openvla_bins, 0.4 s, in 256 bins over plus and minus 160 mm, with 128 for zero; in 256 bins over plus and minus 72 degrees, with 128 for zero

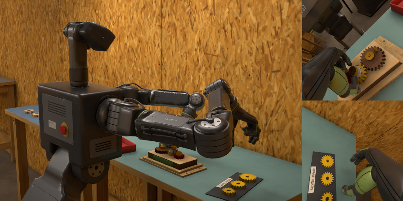R 317 144 1374, 4 98 21, 93 -11 36, 67, tips 15 6 124, 24 88 125, 6 88 125, -10 40 66, -21 39 59. L 95 204 1651, 1 99 17, 87 -9 49, 18, tips 17 -24 107, 17 -69 107, 6 -44 74, -10 -40 66, -21 -39 59. Base. Camera 1453, 0 -98 -20

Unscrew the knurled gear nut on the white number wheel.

128 128 128 128 128 128 176 128 128 128 128 128 128 128 128 128 128 128 128 128 128 128 128 128 128 128 134 129 47 128 128 128 128 128 128 128 128 128 128 128 128 128 128 128 128 128 128
